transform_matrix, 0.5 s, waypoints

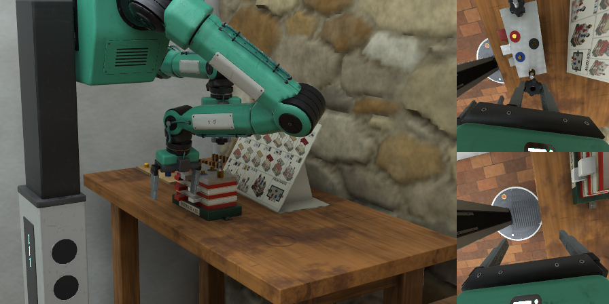R 198 -67 946, -1 19 -98, 100 0 -1, 110. L 402 23 1061, 0 1 -100, 93 -36 0, 34. Base. Camera -639 -1700 1457, 51 83 -21, 85 -53 0
right matrix: -0.002 1.000 -0.012 0.198 0.982 0.005 0.187 -0.067 0.187 -0.011 -0.982 0.946; gripper: 0.110
left matrix: 0.361 0.933 0.001 0.402 0.933 -0.361 0.007 0.023 0.007 -0.002 -1.000 1.061; gripper: 0.034
base: 0.000 0.000 0.000

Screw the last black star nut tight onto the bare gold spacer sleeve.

right matrix: -0.002 1.000 -0.012 0.198 0.983 0.005 0.185 -0.066 0.185 -0.011 -0.983 0.946
left matrix: 0.357 0.934 0.002 0.401 0.934 -0.357 -0.003 0.020 -0.002 0.003 -1.000 1.056; gripper: 0.000
